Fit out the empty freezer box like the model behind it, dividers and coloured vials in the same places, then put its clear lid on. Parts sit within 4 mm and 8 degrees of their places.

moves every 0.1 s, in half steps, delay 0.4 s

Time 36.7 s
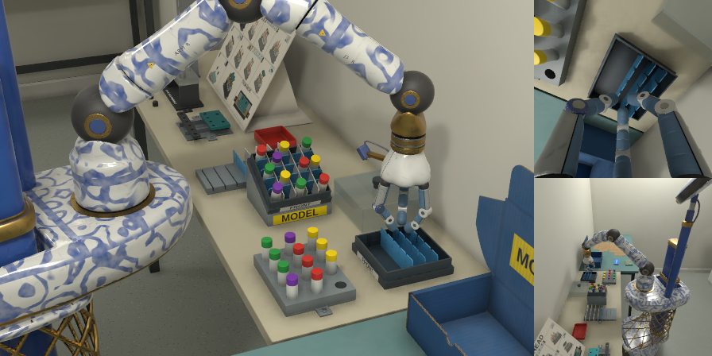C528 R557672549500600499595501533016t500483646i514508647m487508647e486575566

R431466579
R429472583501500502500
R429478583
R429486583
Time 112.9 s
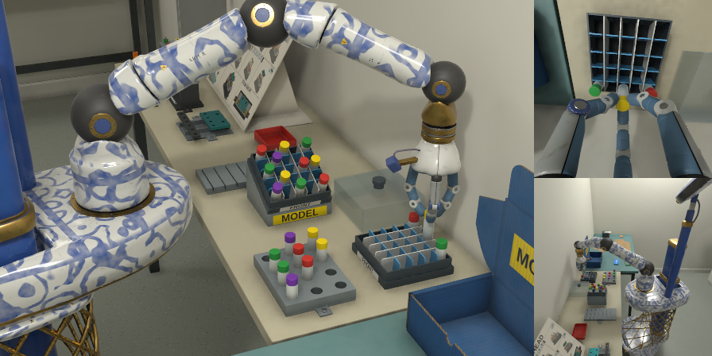C528 R573681554499600499511501599014t500485647i513508647m487508646e499595576

hold
hold
Rt500507497i492494496m508495496
Rt500500501i499500500m501500500
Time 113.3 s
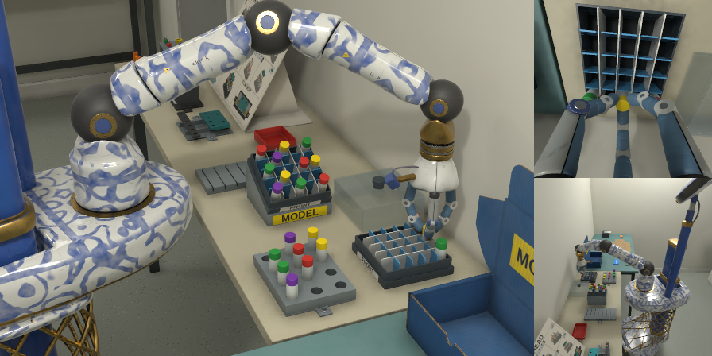C528 R573687554499600499511501599014t500485647i513508647m487508646e500597576

Rt500499500i501500500m499500500
Rt500499500i501501500m499501500
Rt500498499i501501499m498501499
Rt500498499i502501499
Rt500494500i505503500m495503500
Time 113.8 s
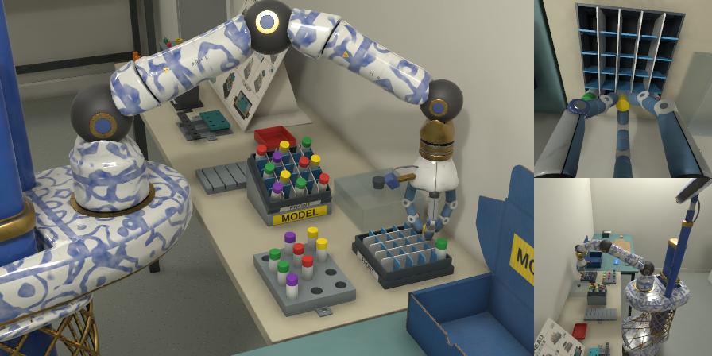C528 R573686554499600499511501599018t500483647i515508647m485508647e500597576

Rt500496500m496502500
hold
Ri501500500
R500484500
R500458500
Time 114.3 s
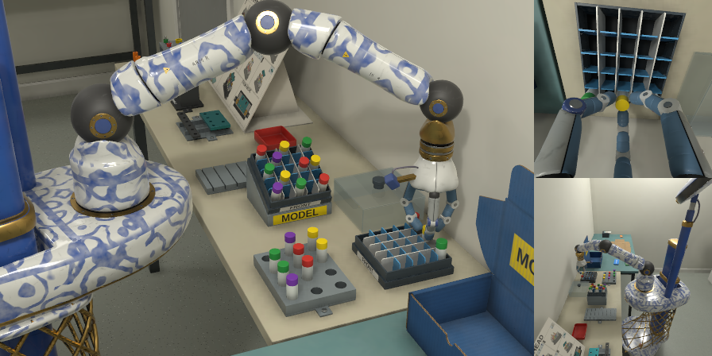C528 R573687554499600499511501599027t500478647i519511647m481511646e500597576

R476446497500506500500
R435456495500514500500
R403472493500522500500
R389486492500526500500
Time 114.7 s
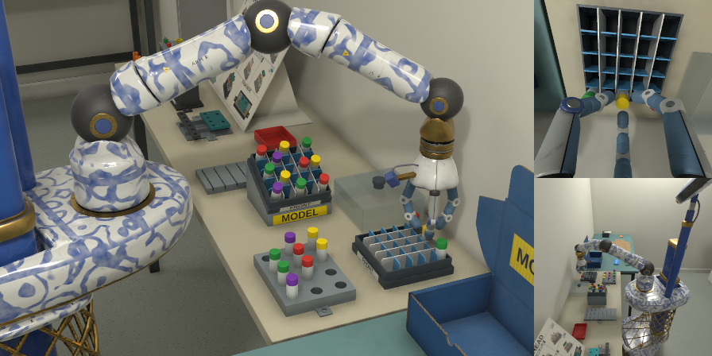C528 R573683554500600499511501599029t500478647i520511647m481511646e499595576

R386494489500526500500e436430520
R384498490501526502500
R383498492501528502500
R384500490500528503500
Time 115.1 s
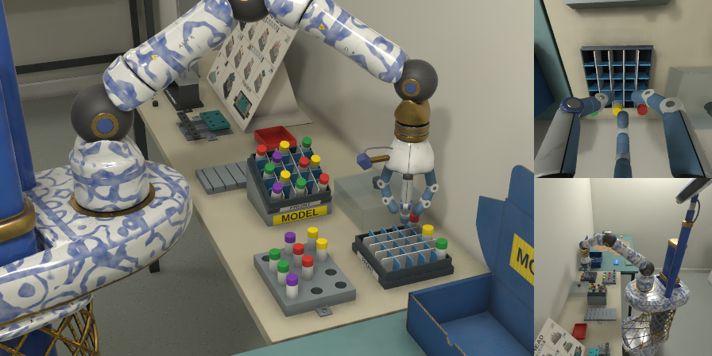C528 R556676552500600499524501597029t500478647i520511647m480511646e487578580

R383500492500528503500
R384500493500526503500
R399512491501524502500
R424534494501518502500
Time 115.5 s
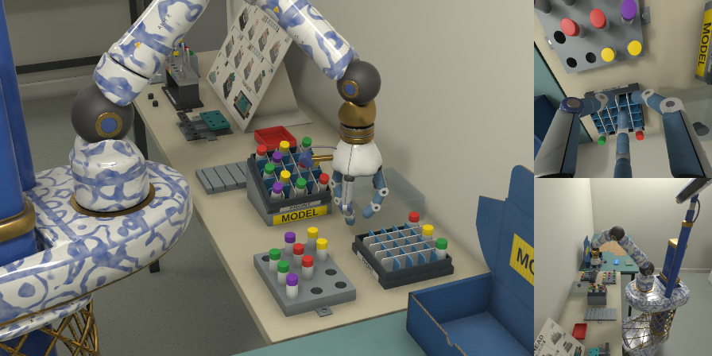C528 R532676550501600500543500590029t500478647i520511647m480511646e473565581

R455546496500510503500
R480546498498504501500e528518508
R496534498e528516508
Re515510503
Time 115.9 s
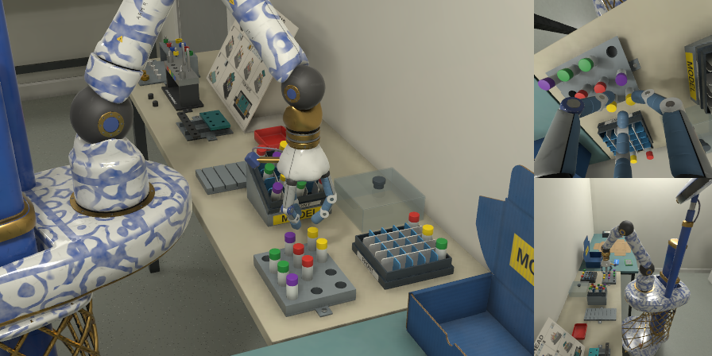C528 R510681549501600501558499581029t500478647i520511647m480511646e462558578

R500504500
hold
hold
Rt500505500i495497500m504498501
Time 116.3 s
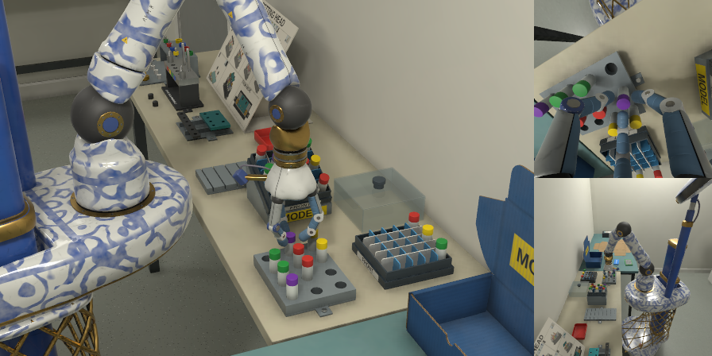C528 R508687548500600500559500581029t500478647i520511647m480511646e467561579

hold
Rt500505500i495497500m504498500
Rt500505500i495497500m505497500
Rt500505500i495497500m505497500
Rt500501499i498499499m502499499
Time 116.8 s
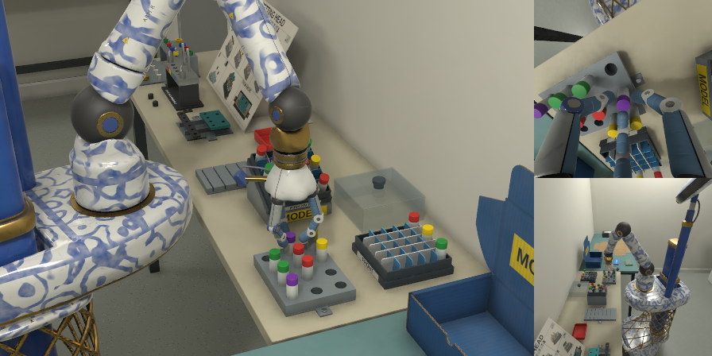C528 R508687549500600500559500581022t500481647i517509647m483510647e467561579

Rt500506497i492495495m507496495
R500500500t500511494i486492491m513492491
Rt500514493i482490489m517490490
Ri483491490m516491491
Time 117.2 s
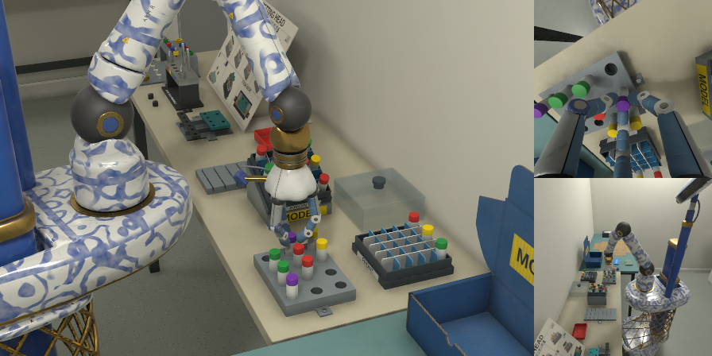C528 R508687549500600500559500581017t500484648i514508648m485509648e467561579

R500486500
R500464500
R509442498t500512494
R525430495500496500500
